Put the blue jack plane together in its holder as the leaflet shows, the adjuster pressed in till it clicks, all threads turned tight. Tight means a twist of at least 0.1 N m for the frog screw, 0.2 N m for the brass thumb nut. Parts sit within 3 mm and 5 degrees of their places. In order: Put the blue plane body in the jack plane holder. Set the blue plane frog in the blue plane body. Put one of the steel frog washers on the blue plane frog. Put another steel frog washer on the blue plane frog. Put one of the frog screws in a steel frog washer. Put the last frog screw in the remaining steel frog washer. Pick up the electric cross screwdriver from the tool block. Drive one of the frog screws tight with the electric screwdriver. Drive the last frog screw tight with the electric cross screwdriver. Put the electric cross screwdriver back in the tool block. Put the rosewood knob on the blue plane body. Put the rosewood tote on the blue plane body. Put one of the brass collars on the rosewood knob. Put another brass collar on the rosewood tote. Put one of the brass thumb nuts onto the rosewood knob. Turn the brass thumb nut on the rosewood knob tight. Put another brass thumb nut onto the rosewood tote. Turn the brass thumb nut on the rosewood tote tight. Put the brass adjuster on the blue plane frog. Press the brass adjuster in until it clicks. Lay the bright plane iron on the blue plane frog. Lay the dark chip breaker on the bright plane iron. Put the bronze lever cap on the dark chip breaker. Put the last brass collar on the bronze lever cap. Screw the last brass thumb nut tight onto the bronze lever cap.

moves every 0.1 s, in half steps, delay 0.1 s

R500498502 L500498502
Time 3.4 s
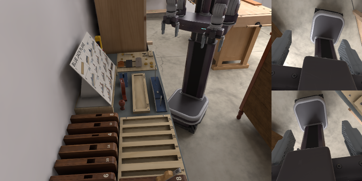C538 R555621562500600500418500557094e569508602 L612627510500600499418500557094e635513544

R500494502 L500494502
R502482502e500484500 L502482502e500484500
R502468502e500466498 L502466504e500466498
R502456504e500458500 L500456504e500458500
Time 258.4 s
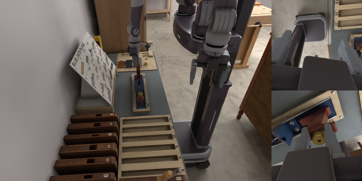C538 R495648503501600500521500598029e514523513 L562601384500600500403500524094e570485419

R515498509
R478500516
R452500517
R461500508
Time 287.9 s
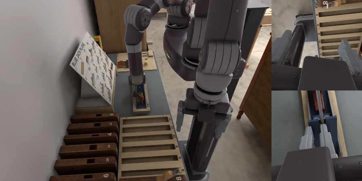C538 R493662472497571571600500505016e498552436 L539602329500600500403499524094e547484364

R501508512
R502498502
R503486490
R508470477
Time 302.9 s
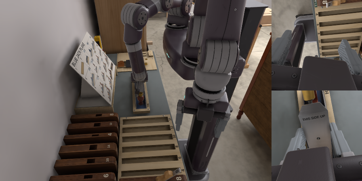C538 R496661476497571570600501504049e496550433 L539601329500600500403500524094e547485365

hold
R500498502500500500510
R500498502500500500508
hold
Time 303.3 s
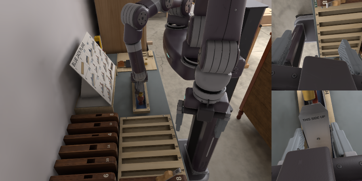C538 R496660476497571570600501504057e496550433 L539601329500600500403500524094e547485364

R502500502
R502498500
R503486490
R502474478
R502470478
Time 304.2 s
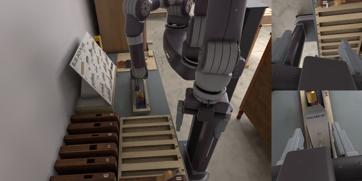C538 R496650472496571570600501504057e498541432 L539601329500600500403500524094e547485364

R489444566488498503500
R485450572481498508500
R485460572473496509500
R486470578469494511500
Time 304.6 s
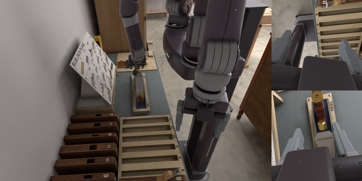C538 R492638488492581558600506506057e492522452 L539601329500600500403500524094e547485364

R485480584467496511500
R481490588467496511500
R479498593469494513500
R479510593471496511500
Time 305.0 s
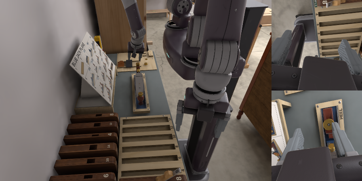C538 R488636505484591539599515507057e491515478 L539601329500600500403499524094e547485364

R477520591471496509500
R479528589472496505500
R481536588476498498500
R483542590483500492500
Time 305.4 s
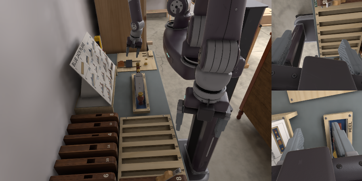C538 R483642527479597515598520506057e499517517 L539601329499600500403499524094e547485364

R485548590488500485500
R485552584492500485500
R482556580493500487500
R484560576493500487500
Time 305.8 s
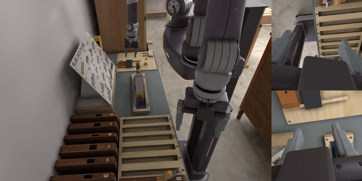C538 R480653545490599508599510504057e499526530 L539601329500600500403500524094e547485364

R486562576491500489500
R485558572493500491500
R486552562495498492500
R489540547498498496500
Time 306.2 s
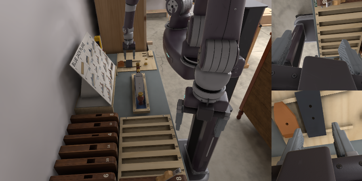C538 R477666561499600501600501504057e498543541 L539601330500600500403500524094e547485364

R489526533500500498500
R494512517
hold
R498498498
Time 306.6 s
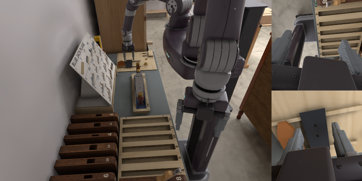C538 R475672568501600500600499504057e499553544 L539601330500600500403500524094e547485364

hold
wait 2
R500498498
R500498496
hold
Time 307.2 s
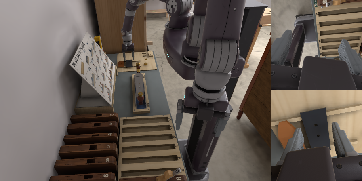C538 R475671568501600501600499504057e499553544 L539601330500600500403500524094e547485364

hold
hold
R502510498498500500500
R502522498
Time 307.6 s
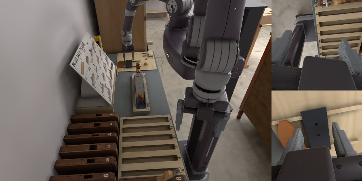C538 R475672567501600500600499505057e499554544 L539601329500600500403500524094e547485364

R502524498
R500520498500500502500
R500512498
hold
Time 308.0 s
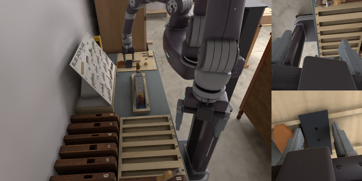C538 R475677567500600499600500504057e499558544 L539601330500600500403500524094e547485364

R502498500
hold
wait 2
R502498500500500500460
R502498500500500500460
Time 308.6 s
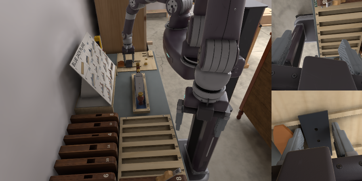C538 R475677567500600500600500504057e499558544 L539601330500600500403500524094e547485364

R502498498500500500460
R500498498500500500490
R500498500500500500490
R502498500500500500490
hold
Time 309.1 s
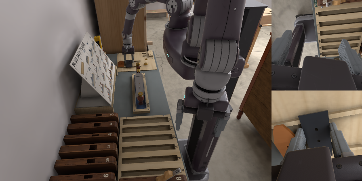C538 R475677567500600499600500504049e499558544 L539601330500600500403500524094e547485364

hold
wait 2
R502484498
R501466492
R502454478502500502500
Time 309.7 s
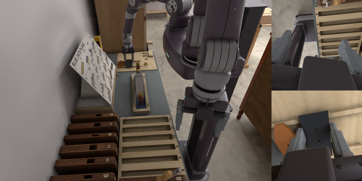C538 R475675567500600500600500504049e499557544 L539601330500600500403500524094e547485364

R504448463504500504500
R503438447507500507500
R503430431507500509500
R504430421507500511500
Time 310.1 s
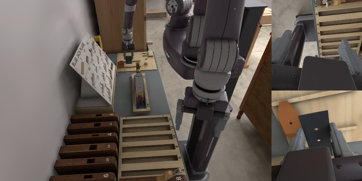C538 R475661555494600505600506505049e497538537 L539601330500600500403500524094e547485364

R502436419505500512500e508430439 Le500500498
R502444421505500512500e532450422 Le500500496
R502452425503500512500e552466416 Le500500496
R504454421505500512500e549468414 Le500500496
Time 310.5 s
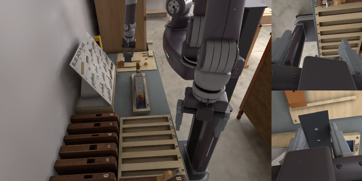C538 R475648538484598511599515505049e503525521 L539601330500600500403500524094e547485364

R505456413507500513500e534462418
R505458409513500511500e502458419 Le500500502
R506464407521502504500e469460413 Le501504506
R513470410528504497500
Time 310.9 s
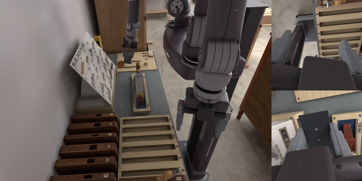C538 R477640521477595519597522506049e506518507 L539601329500600500403500524094e547484364

R517476410529504493500
R521484407531504489500
R525492409531504487500
R529500411533506487500
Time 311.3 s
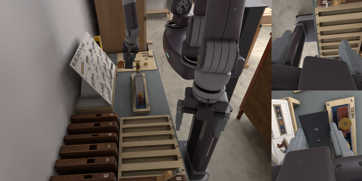C538 R481635500484589542599514507049e496514481 L539601329500600500403500524094e547485364

R531506414535506488500
R534514420531504489500
R536520424529504489500
R539530426523504492500
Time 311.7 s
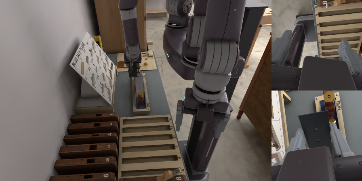C538 R488637481493576564600504506049e494522451 L539601329500600500403500524094e547485364

R539540430512504495500
R534542442504502498500
R526540459
R518540478
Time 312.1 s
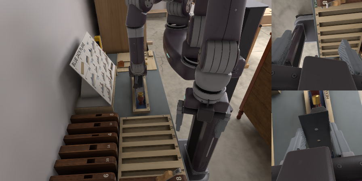C538 R496645467496570571600501504049e501535433 L539601329500600500403500524094e547485364

R507544491
R502546500
R500544502
R500532500
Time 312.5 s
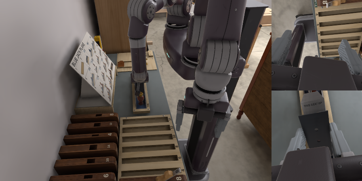C538 R497655465497570571600500504049e503544430 L539601329500600500403500524094e547485364

hold
hold
R502498502
hold
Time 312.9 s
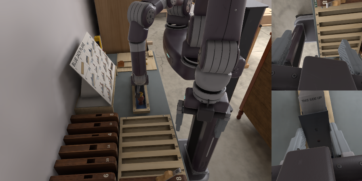C538 R497658465497571571600500504049e502548429 L539601329500600500403500524094e547485364

R500500502
hold
R499502506498500500500
R499504508
R501504510498500500500
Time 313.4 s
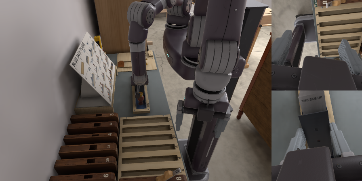C538 R497658465497571570600500504049e502548430 L539601329500600500403500524094e547485364

R501504510
R501506510
R501506510
R500496500
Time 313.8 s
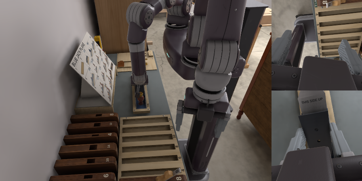C538 R497660467497571570600500504049e501550431 L539601329500600500403500524094e547485364

hold
hold
hold
hold
hold
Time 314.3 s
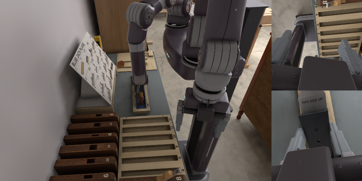C538 R497659466497571570600500504049e501549430 L539601329500600500403500524094e547485364

R502500504
R503500506
R500498504
R498498502
hold
